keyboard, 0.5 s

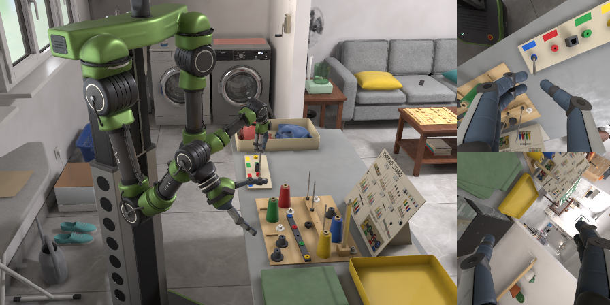R 75 702 1061, 84 50 22, 19 -65 74, 126, tips 0 -75 146, 12 74 147, -12 74 147. L 151 923 1880, 0 100 0, 48 0 88, 20, tips 0 19 146, 12 -18 147, -12 -18 147. Base. Camera 1932, 0 45 89, 100 0 0

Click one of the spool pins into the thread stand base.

L> f24 w1 k1
